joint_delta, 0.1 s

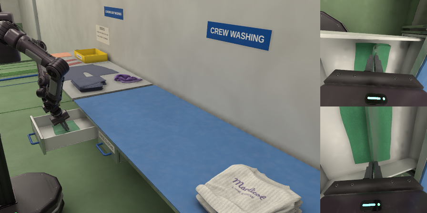R joints 50 37 -126 94 -7 -48 35, 320 -167 772, 36 0 -93, 93 -2 36, 4. L joints 54 16 -129 86 -27 -50 59, 323 63 772, 36 1 -93, 93 -2 36, 4. Torso joints 913. Base. Camera -88 -1836 1629, 52 76 -39, 83 -56 2

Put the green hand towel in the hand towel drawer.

R459494496478577485447496 L473496486484553477469496 B500500500
